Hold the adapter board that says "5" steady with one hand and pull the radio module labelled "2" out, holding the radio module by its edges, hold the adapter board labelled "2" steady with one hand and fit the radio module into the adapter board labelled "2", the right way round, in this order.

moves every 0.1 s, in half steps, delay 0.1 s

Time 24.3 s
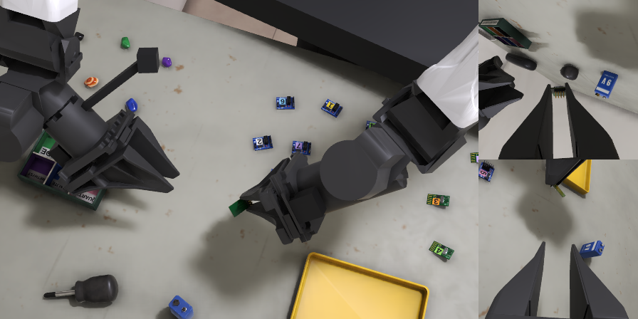C567 R481685321567549444476443421026 L504692316412547493541569440014

R481462443395482499500 L449426458587516568500
R481464446394478503500 L449426458585526567500
R492466448396472504500 L448430462581534562500
R497462447396466507500 L454440471576542552500
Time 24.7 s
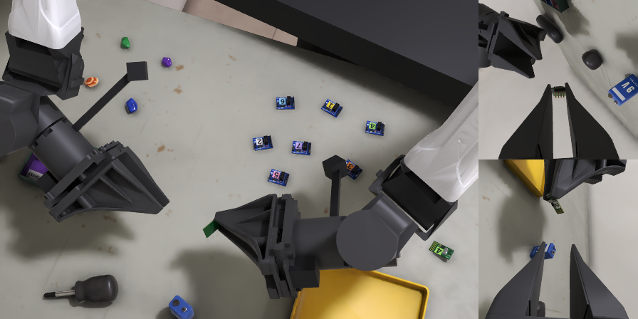C567 R479684313572522434480415451026 L496686307402518509515594470014

R503460453401466510500 L464452483567544540500
R506466466412466513500 L473460489556544528500
R510476482431470513500 L485470494544540518500
R514488493448474513500 L494480498533532508500
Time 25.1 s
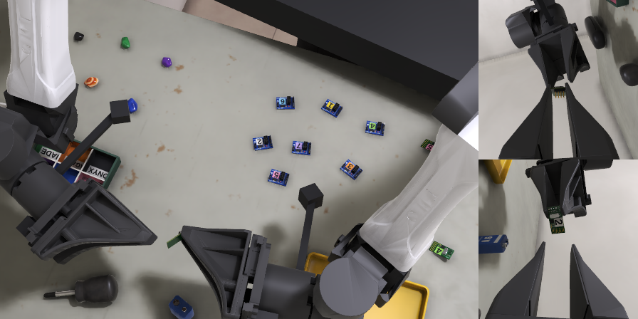C567 R478680305579498439489401488026 L489681303404496528495600496014

L502488501525524502500
R514502507481486506500
hold
R509512508 L508510503506506499500
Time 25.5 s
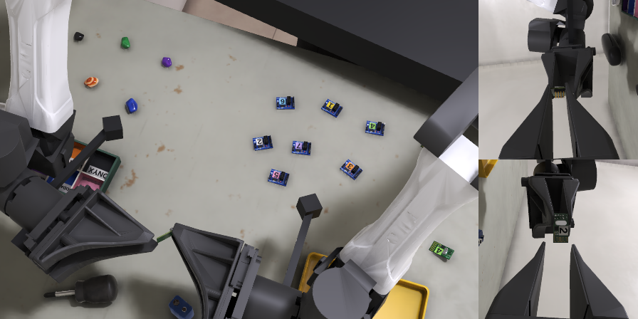C567 R479678304583493445493400502026 L488678303407492536493600506014

L507512500
hold
hold
hold
R510526510503496499509 L508520503501504498500
